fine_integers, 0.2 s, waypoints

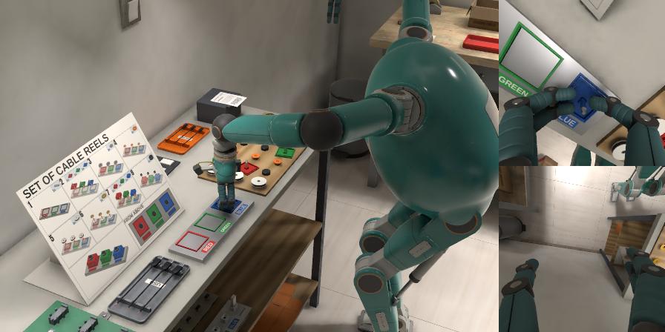R 334 -508 275, 0 0 -100, 0 100 0, 126, tips 0 -75 146, 12 74 147, -12 74 147. L 493 388 25, 6 -3 -100, 43 -90 5, 16, tips 0 18 130, 12 -16 131, -12 -16 131. Base. Camera 58 1808 1058, 21 -82 -53, -97 -25 0
33445,-50834,27469,10,31413,-11,12610,0,-7487,14559,1151,7362,14675,-1151,7362,14675,49324,38814,2528,30222,6852,757,1639,0,1753,12976,1152,-1569,13080,-1151,-1624,13093,0,0,0

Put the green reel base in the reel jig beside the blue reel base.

33438,-50839,27475,13,31412,-12,12610,0,-7487,14559,1152,7361,14675,-1151,7361,14675,48980,37629,4608,30188,6984,708,1602,0,1693,12978,1151,-1581,13099,-1152,-1636,13086,-5,14,0
